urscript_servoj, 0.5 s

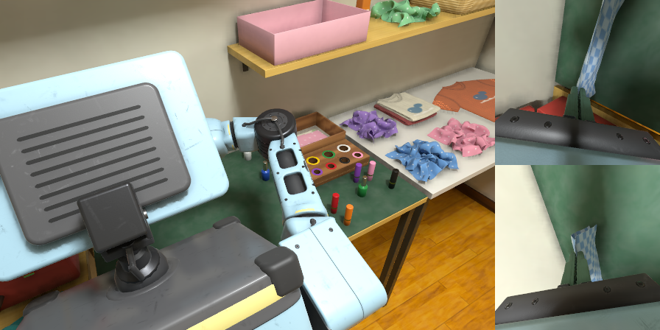R joints 137 24 -103 94 -107 72 -14, 636 -91 130, 52 0 -86, -86 2 -52, 2. L joints 126 24 -87 93 64 -82 -21, 639 81 132, 52 -2 -86, -86 1 -52, 2. Torso joints 325. Base. Camera -158 -39 762, 71 -32 -63, -46 -89 -7
servoj([2.3932, 0.4222, -1.7929, 1.6416, -1.8706, 1.2601, -0.2530]) # right
rq_move(251) # right
servoj([2.1972, 0.4175, -1.5263, 1.6161, 1.1249, -1.4243, -0.3633]) # left
rq_move(250) # left
set_torso([0.325])
set_base([0.000, 0.000, 0.0000])

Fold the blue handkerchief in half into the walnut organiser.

servoj([2.3825, 0.4496, -1.8481, 1.7938, -1.9705, 1.2504, -0.0985]) # right
rq_move(255) # right
servoj([2.1664, 0.4668, -1.5791, 1.7775, 1.0418, -1.4122, -0.2303]) # left
rq_move(247) # left
